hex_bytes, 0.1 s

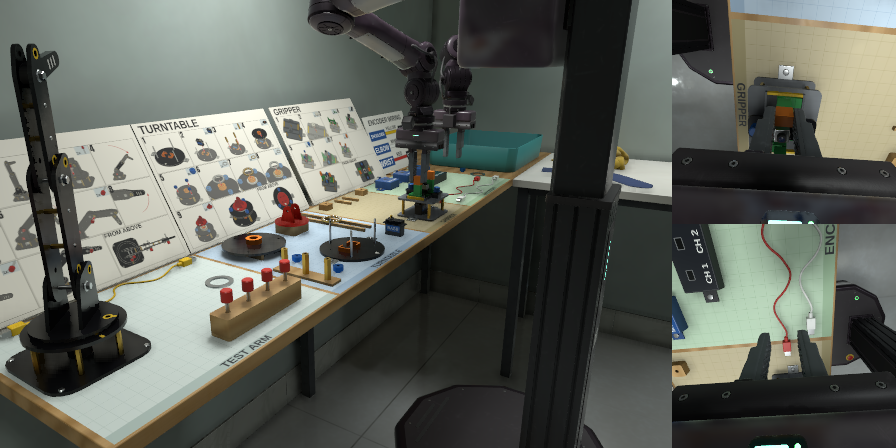R 332 257 1476, 0 100 0, 83 0 -56, 29. L 204 281 1270, 0 100 0, -83 0 55, 19. Base. Camera 387, 0 30 95, 100 1 0

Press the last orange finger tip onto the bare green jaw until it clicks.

800800800800800800BD77F9803805800800800BD7800800800
